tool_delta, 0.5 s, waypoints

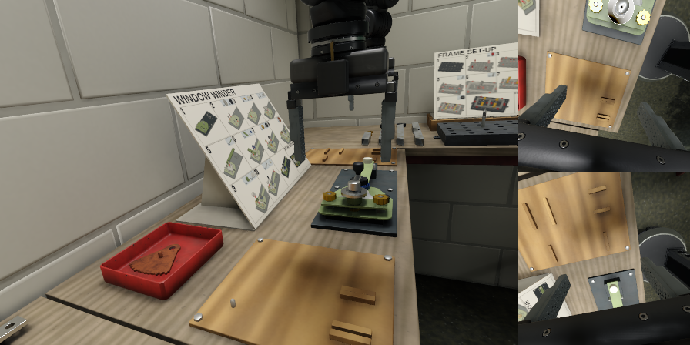R 315 93 849, 0 100 0, 91 0 -42, 100. L 99 98 378, 0 100 0, 91 0 -42, 100. Base. Camera 1126, -3 29 96, 99 11 0

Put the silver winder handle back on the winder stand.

R501500500 L490500495500499500500 B500500500
